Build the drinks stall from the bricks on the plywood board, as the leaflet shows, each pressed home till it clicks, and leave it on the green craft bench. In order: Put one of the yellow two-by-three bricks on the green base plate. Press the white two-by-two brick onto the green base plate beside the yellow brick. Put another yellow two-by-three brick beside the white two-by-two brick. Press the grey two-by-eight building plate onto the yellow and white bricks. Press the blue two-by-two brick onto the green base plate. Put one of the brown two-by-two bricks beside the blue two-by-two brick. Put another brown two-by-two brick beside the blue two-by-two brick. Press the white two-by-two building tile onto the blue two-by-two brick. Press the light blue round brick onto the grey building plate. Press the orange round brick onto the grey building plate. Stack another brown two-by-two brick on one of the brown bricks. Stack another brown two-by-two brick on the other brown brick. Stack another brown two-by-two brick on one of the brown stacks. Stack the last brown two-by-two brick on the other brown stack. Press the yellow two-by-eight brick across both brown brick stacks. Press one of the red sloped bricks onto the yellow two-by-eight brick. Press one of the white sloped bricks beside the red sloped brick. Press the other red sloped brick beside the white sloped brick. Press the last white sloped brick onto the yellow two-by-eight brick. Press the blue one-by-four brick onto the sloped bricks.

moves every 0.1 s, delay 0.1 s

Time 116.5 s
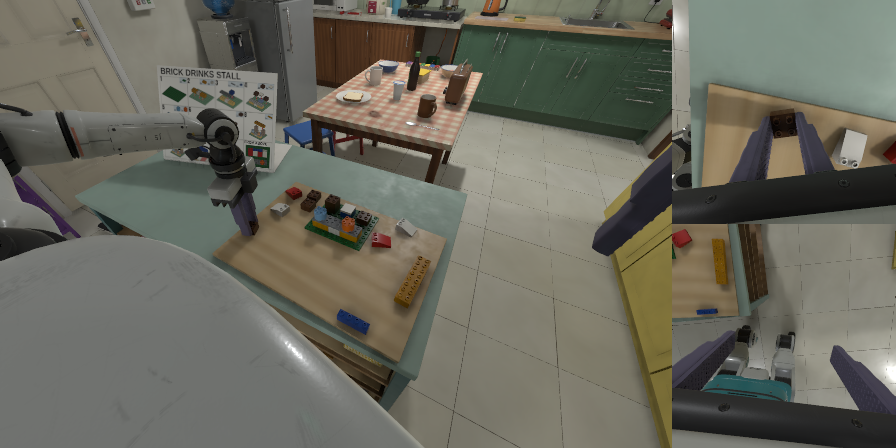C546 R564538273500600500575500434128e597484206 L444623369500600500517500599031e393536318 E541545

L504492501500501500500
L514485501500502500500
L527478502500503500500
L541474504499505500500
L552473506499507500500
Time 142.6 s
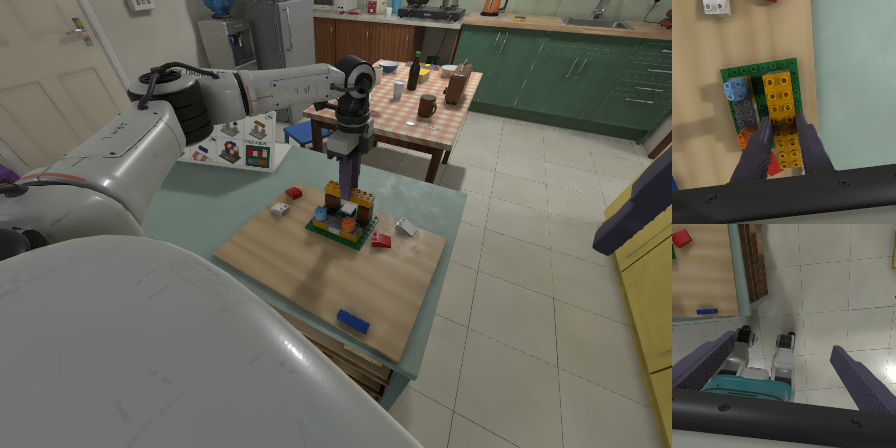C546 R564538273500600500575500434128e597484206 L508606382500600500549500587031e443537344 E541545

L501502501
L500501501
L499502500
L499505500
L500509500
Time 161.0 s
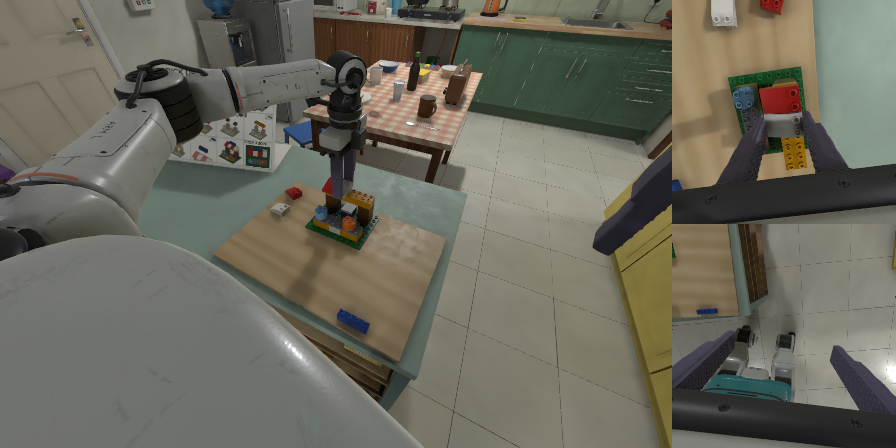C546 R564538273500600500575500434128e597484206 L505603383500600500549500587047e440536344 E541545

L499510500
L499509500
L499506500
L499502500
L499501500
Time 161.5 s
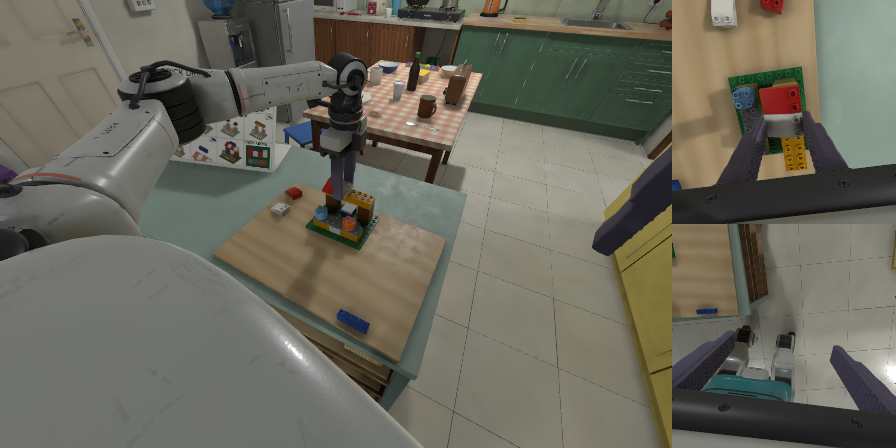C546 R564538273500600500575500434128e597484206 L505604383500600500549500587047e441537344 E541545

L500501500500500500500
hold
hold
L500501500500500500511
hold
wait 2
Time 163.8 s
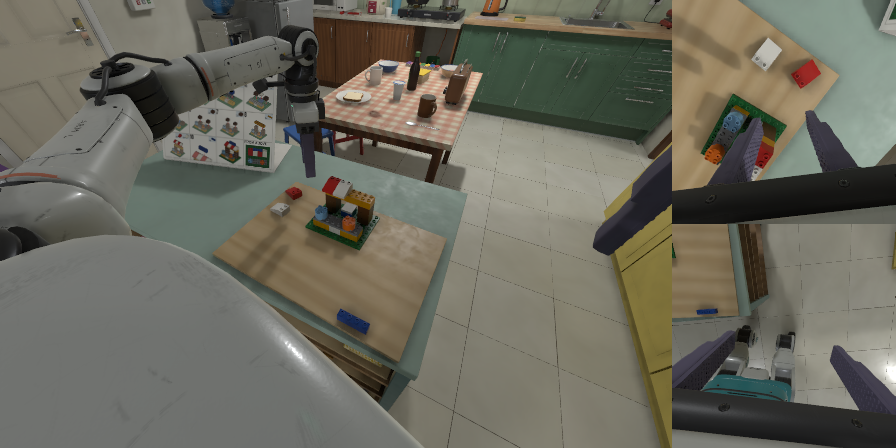C546 R564538273500600500575500434128e597483206 L480597399501600499473501596058e432534342 E541545

L469536520501472501500
L478541515501480500500
L487536509501488500500
L495524503
L499513500
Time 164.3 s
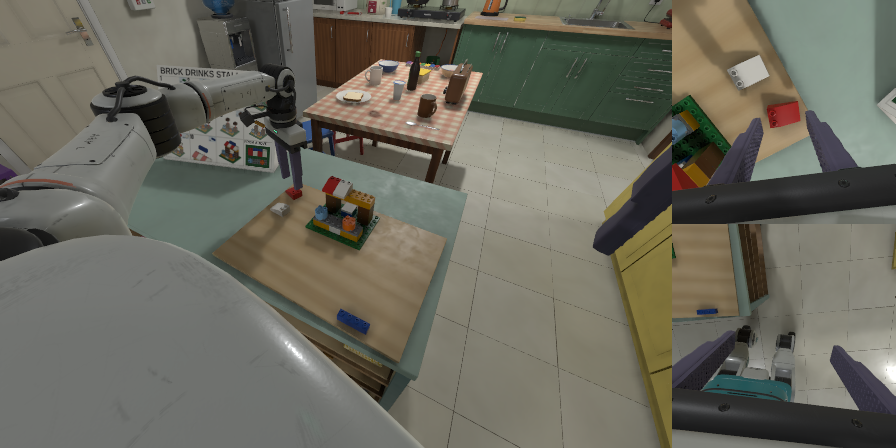C546 R564538273500600500575500434128e597483206 L468615407500600500438500578058e431541342 E541545

hold
hold
L501499501500500500500
hold
hold
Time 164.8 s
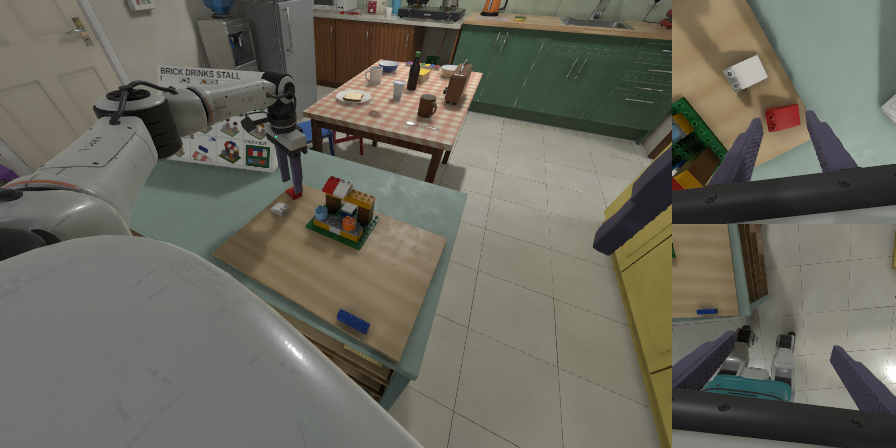C546 R564538273500600500575500434128e597483206 L468617407500600500438500578058e431542342 E541545

L500505500
L500510500
L501514500
L501515499
L500512500
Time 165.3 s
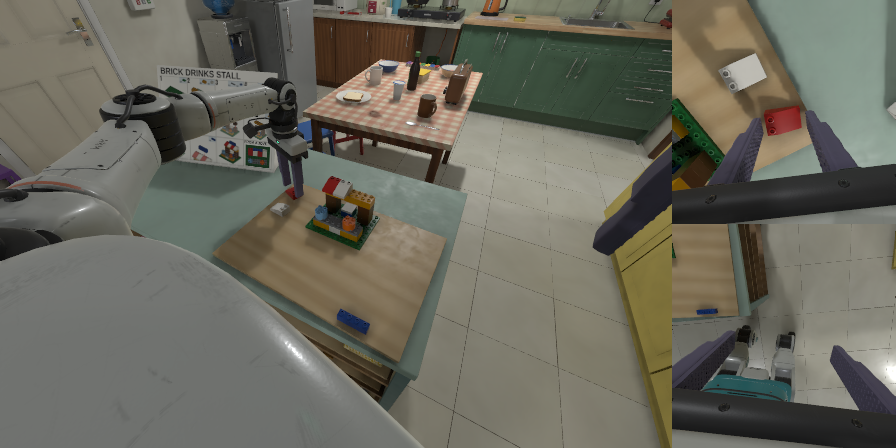C546 R564538273500600500575500434128e597483206 L468622407500600500438500578058e432543342 E541545

L499507500
L500504500
hold
L500500500
hold
L500500500500500500478
L500500500
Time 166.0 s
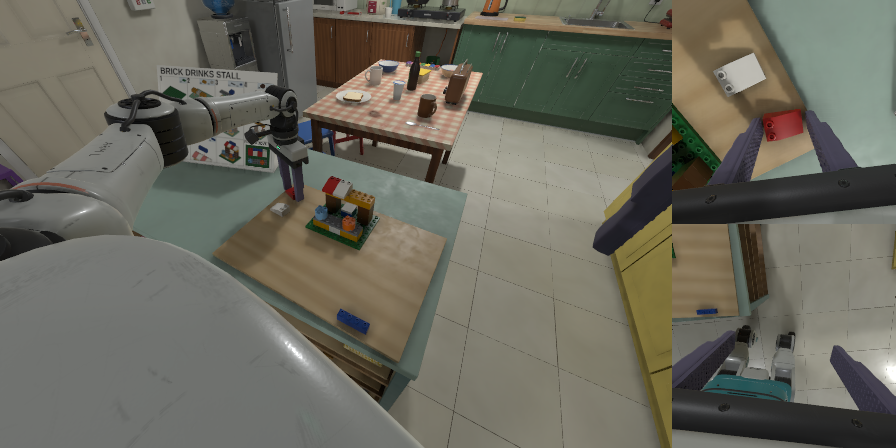C546 R564538273500600500575500434128e597483206 L468625407500600500438500578058e432545342 E541545

hold
hold
L500499500
L501494500500499500500
L502486499500497500500e498491500
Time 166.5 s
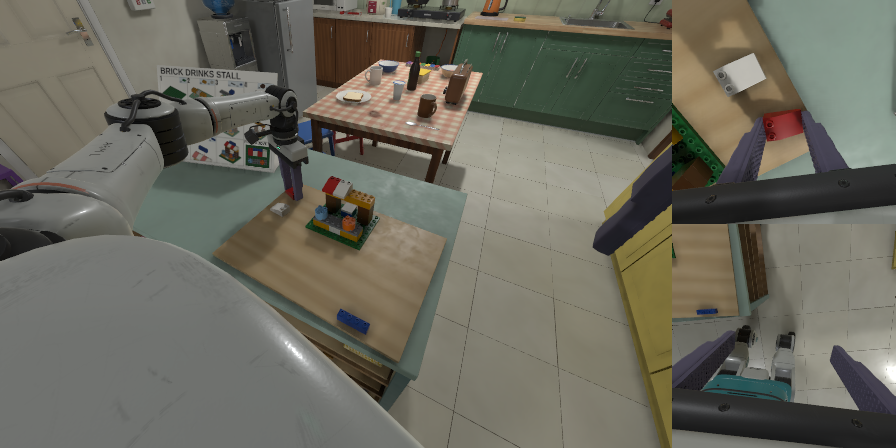C546 R564538273500600500575500434128e597483206 L468625407500600500438500579047e432545342 E541545

L507472495500490500500
L514460491500482500500
L521453486500473500500
L526452483499466500500
L529462481499462500500
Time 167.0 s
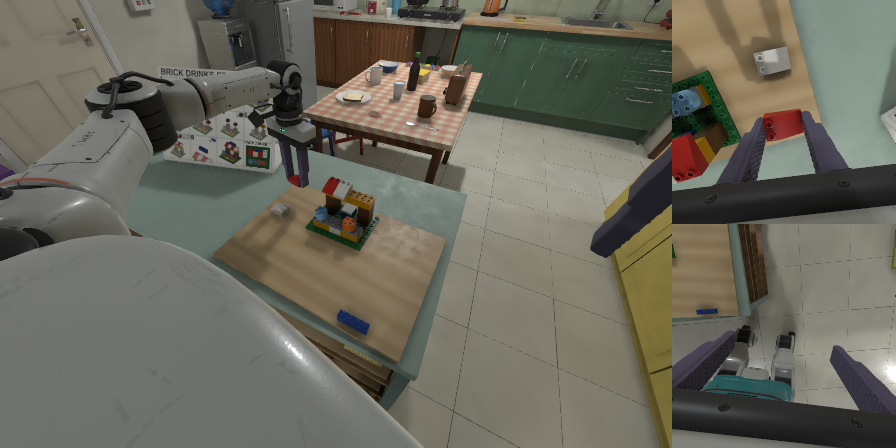C546 R564538273500600500575500434128e597484206 L474609403500600501420500559047e430538342 E541545

L531475480499461500500
L531487480499460500500
L531495480499460500500
L531500480500460500500e511498502
L530501480500460500500e513497503
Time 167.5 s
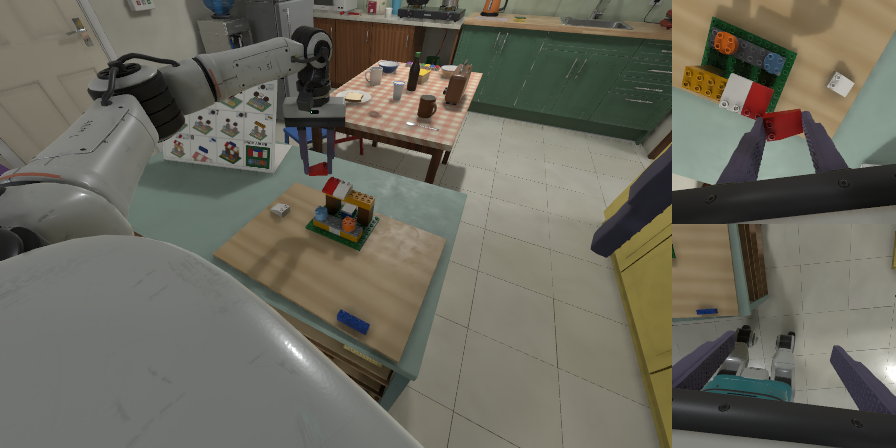C546 R564538273500600500575500434128e597484206 L492596391500600500402500483047e436534343 E541545

L530500480500460500500e513499502
L530501480499461499500e516499503
L528501482499464499500
L524499485500468500500
L517500489500478500500
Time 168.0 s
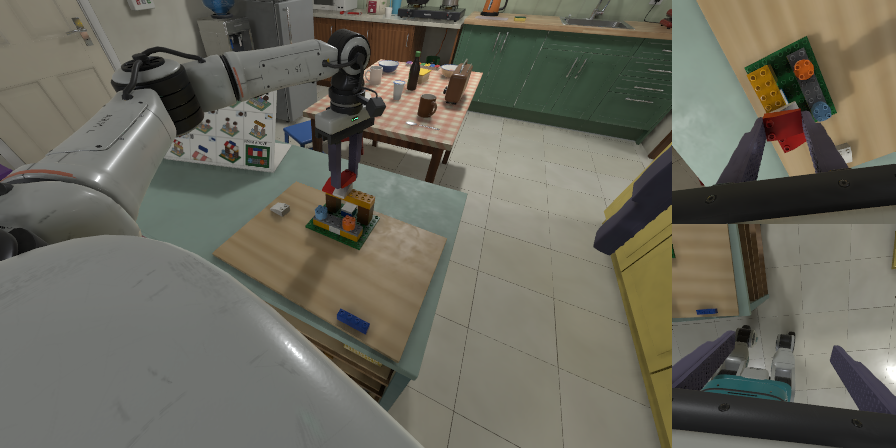C546 R564538273500600500575500434128e597483206 L508596381500600500437500422047e443533344 E541545

L509502494500487500500
L504508498
L501513500
L500513500
L499510500500499500500
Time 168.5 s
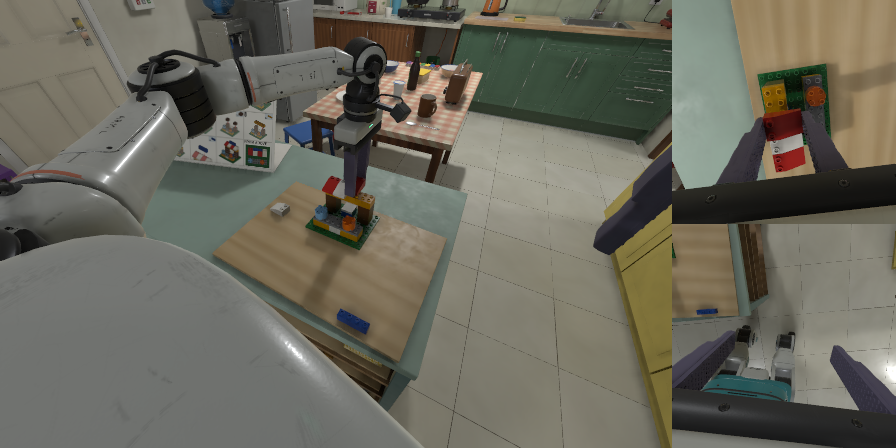C546 R564538273500600500575500434128e597483206 L512599379500600500451500413047e445534344 E541545

L499506500
hold
hold
hold
L500501501
L500503501
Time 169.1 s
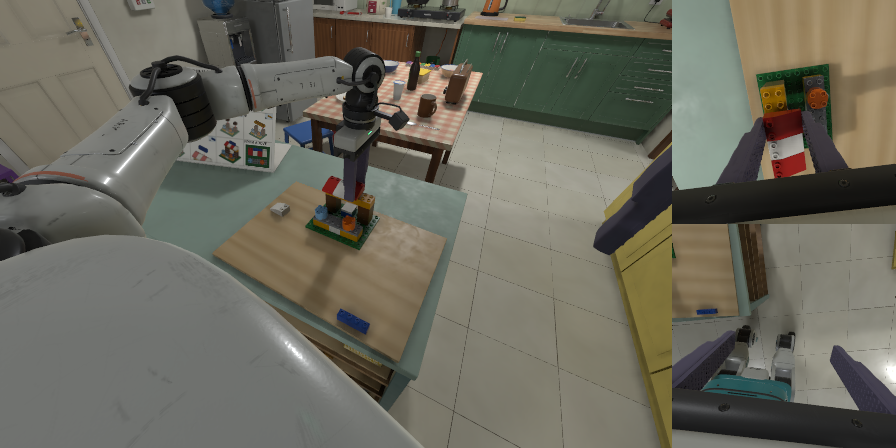C546 R564538273500600500575500434128e597483206 L512602379500600500452500412047e445535344 E541545

L499504501
L499503501
L500502501
hold
hold
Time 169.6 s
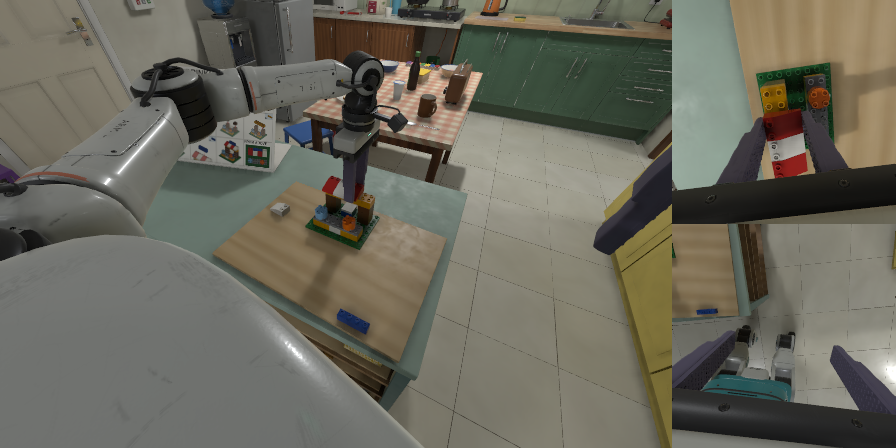C546 R564538273500600500575500434128e597483206 L511603379500600500452500412047e445536344 E541545

L500501500
L500504500
L500507500
L500510500
L500512500
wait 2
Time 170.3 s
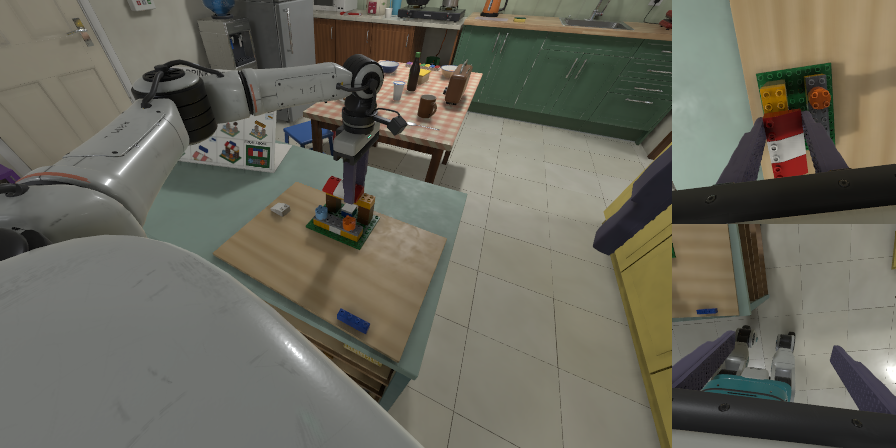C546 R564538273500600500575500434128e597484206 L512604380500600500452500412047e445537345 E541545

L500505500
L500502499
L500501499
hold
hold
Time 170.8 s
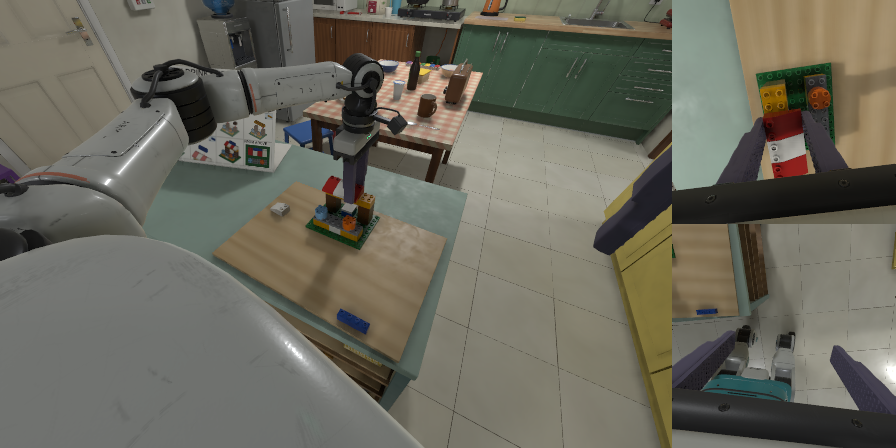C546 R564538273500600500575500434128e597483206 L511604379500600500452500412047e445536344 E541545

L500501500499500500511
hold
hold
hold
hold
hold
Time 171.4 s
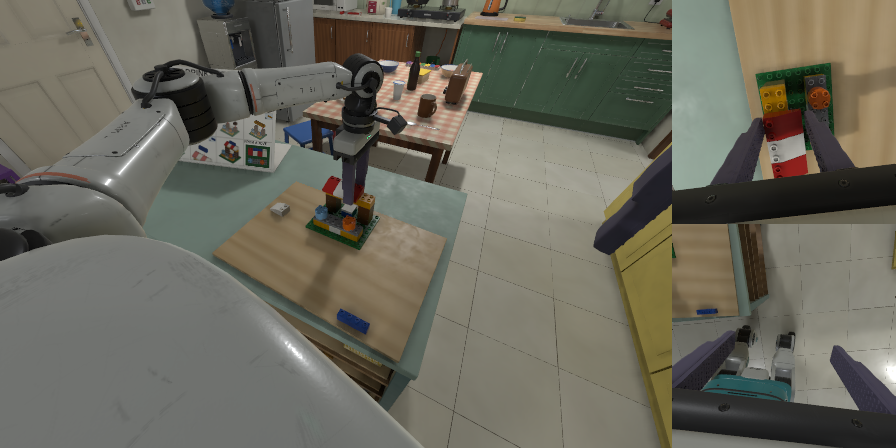C546 R564538273500600500575500434128e597483206 L511604379500600499452499412058e445536344 E541545

L500497500
L500492500
L500486500
L500481500
L498482500500502500500
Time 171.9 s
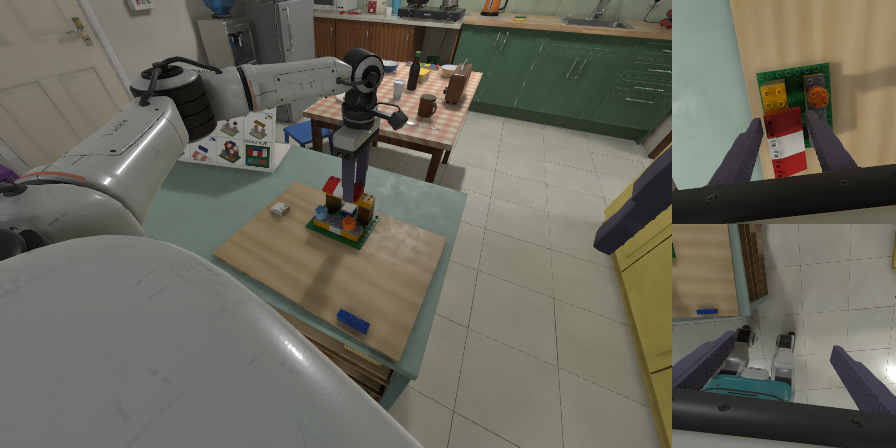C546 R564538273500600500575500434128e597483206 L511601379500600499452499412058e445535344 E541545

L494489501500506500500
L485496503500514500500
L475499505500524500500
L465500507500533500500
L459500507500539500500
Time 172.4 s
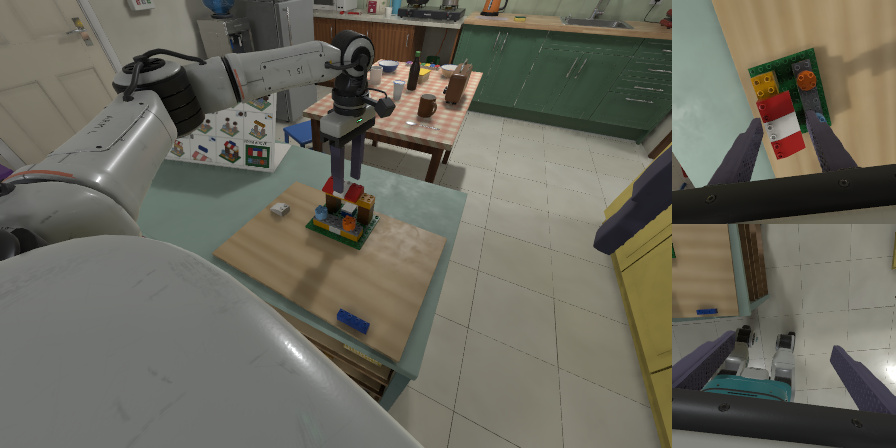C546 R564538273500600500575500434128e597483206 L505596380500600500434500425058e440534344 E541545

L457500508500542500500
L456500508500542500500
L456502508500542500500
L456504507500543500500e471500488
L457512507500542500500e473500487
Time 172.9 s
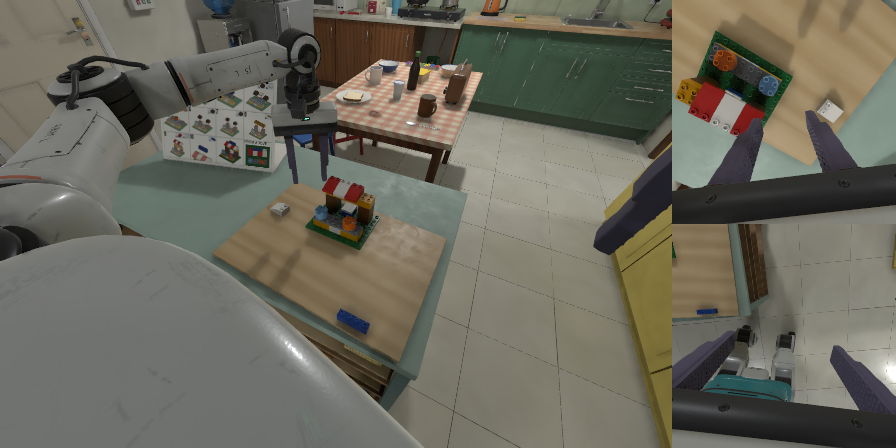C546 R564538273500600500575500434128e597483206 L482596385500600500400500492058e422535339 E541545

L460524507500539500500
L466535506500533501500
L476541505500524500500
L486536503500514500500
L494524501
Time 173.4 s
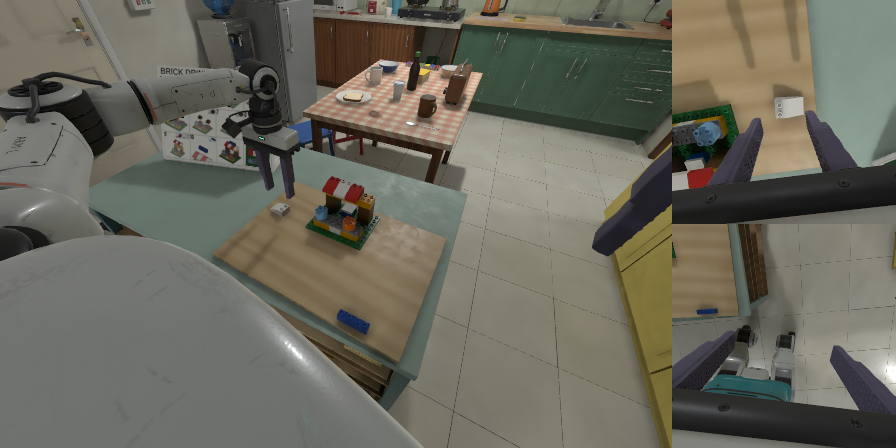C546 R564538273500600500575500434128e597484206 L462610388500600500416500554058e411538333 E541545

L499513500
L500505500
hold
hold
L500504500
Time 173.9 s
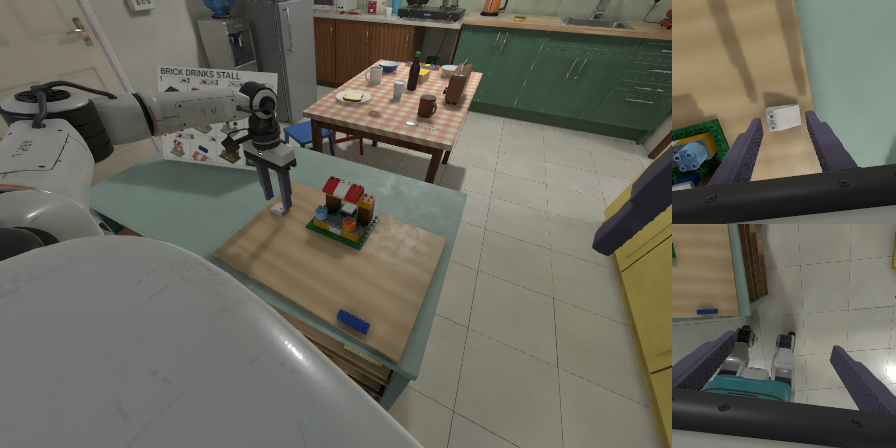C546 R564538273500600500575500434128e597484206 L461618388500600500418500558058e411539333 E541545

L500509500
L500514500
L500515500
L500512500
L500508500
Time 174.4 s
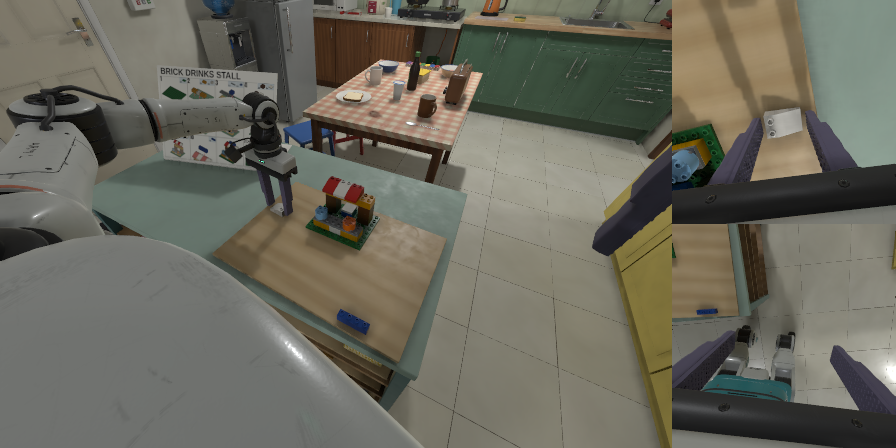C546 R564538273500600500575500434128e597484206 L461624388500600500418500558058e412540333 E541545

hold
hold
hold
L500500500500500500478
hold
hold
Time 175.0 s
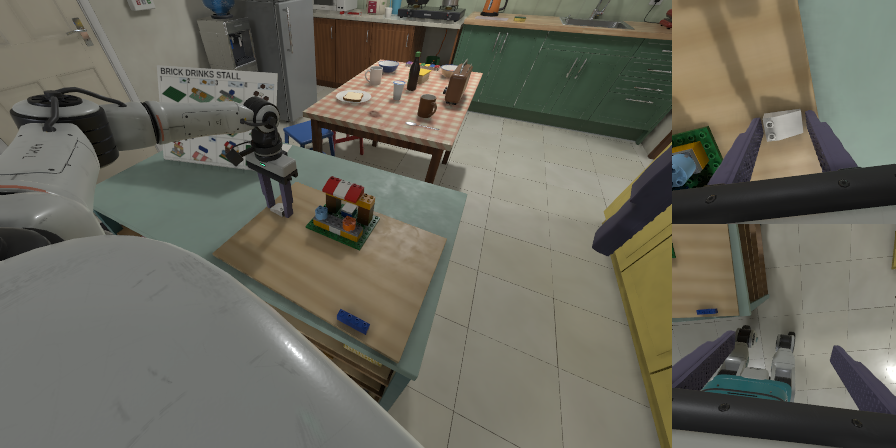C546 R564538273500600500575500434128e597484206 L461625388500600500418500558047e412541334 E541545

hold
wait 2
L500497500
L500491500
L502479500500499500500
L506465499500495500500
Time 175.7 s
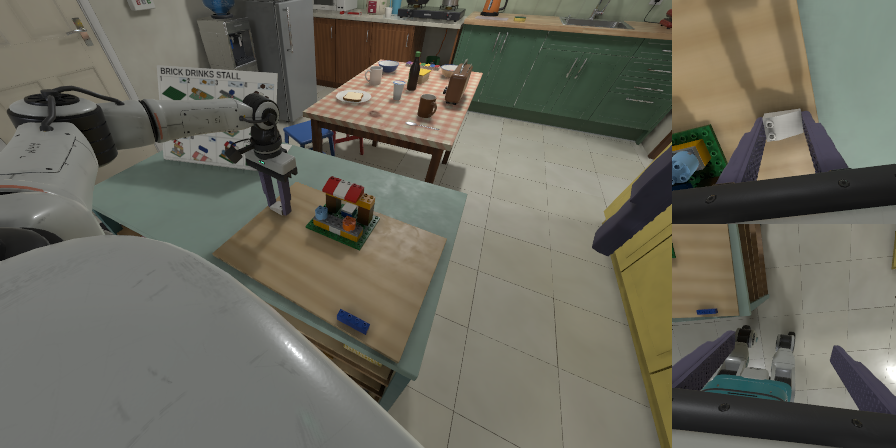C546 R564538273500600500575500434128e597484206 L461622388500600500418500558047e412540333 E541545

L515456496500488500500
L526451494500479500500
Re500500499 L535457492500471501500e519489511
L541468490499466501500e526488513
L544481490499464500500e528492513
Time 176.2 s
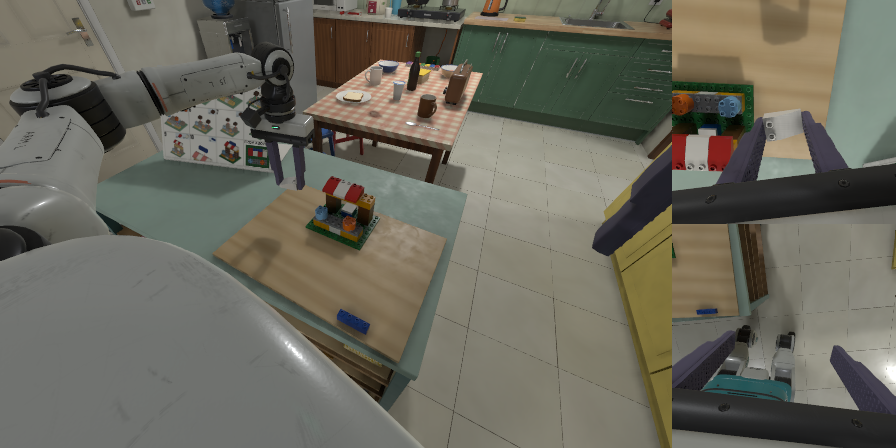C546 R564538273500600500575500434128e597483206 L474599385500600501403500524047e415536336 E541545

L544492490500463500500
L544499490500463500500
L544501489500463499500
L545501489500463499500
L545500490500463500500
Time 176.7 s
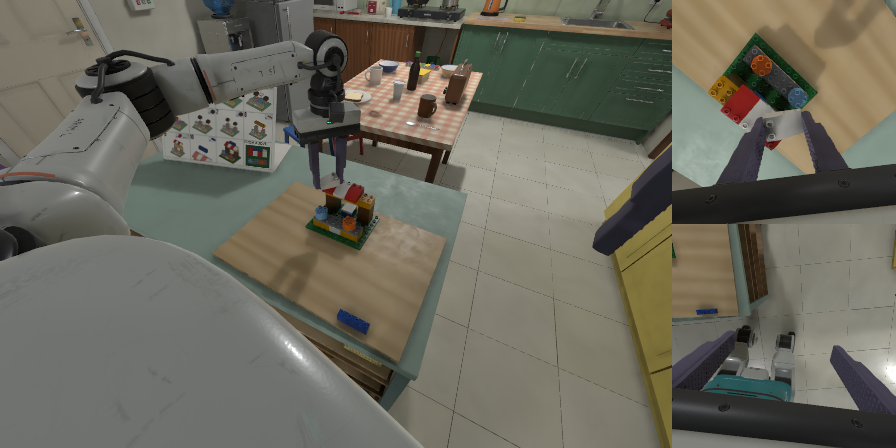C546 R564538273500600500575500434128e597483206 L498596379500600500410500457047e431534342 E541545

L542500491500465500500
L538500491501468499500
L530500493501475499500
L519501496500484500500
L509505498500492500500
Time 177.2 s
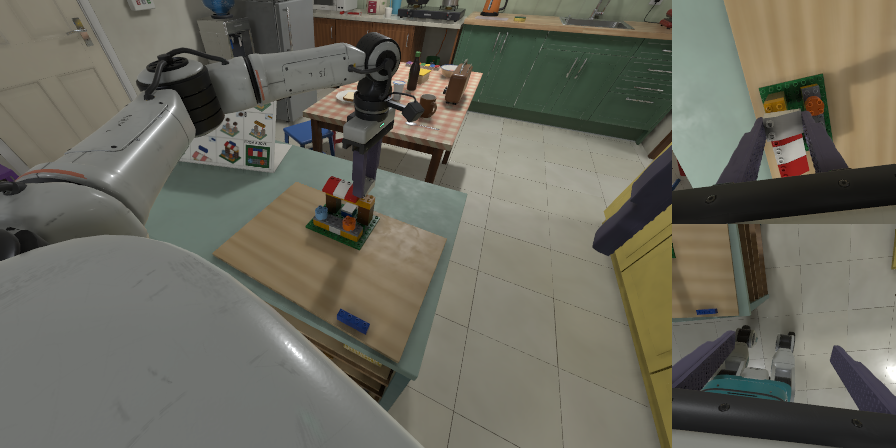C546 R564538273500600500575500434128e597483206 L518596375500600500447500415047e448533345 E541545

L503511499
L500513500500499499500
L499512500
L500507500500500500500
L500503500
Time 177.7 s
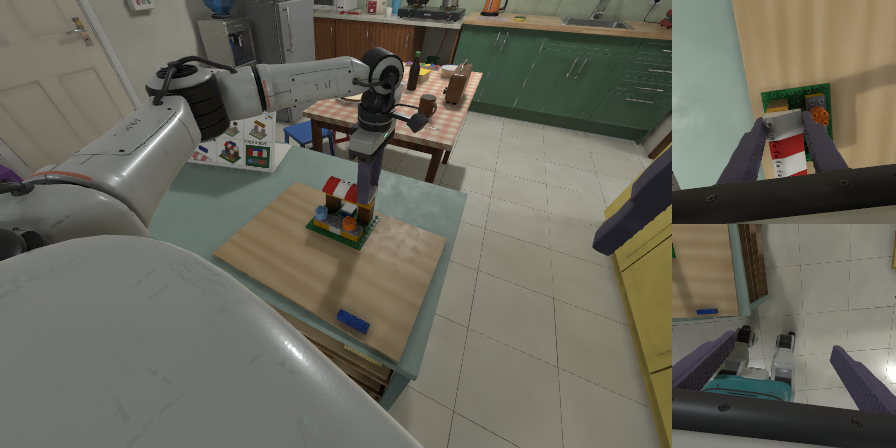C546 R564538273500600500575500434128e597483206 L519601375500600500452500412047e450535345 E541545

hold
hold
L498502501
L498503501500499500500
L498504501
L499503500
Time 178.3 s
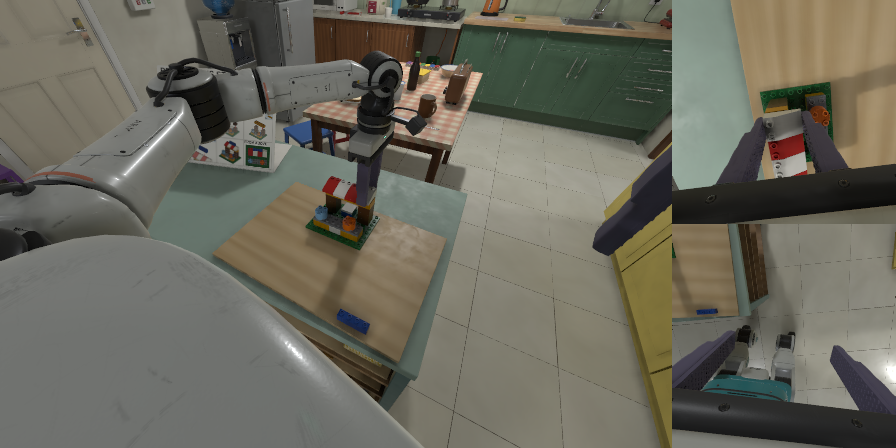C546 R564538273500600500575500434128e597483206 L519602375500600500452500412047e450536345 E541545

L500502501
hold
hold
L500501500
L500504500
L500507500499500500500
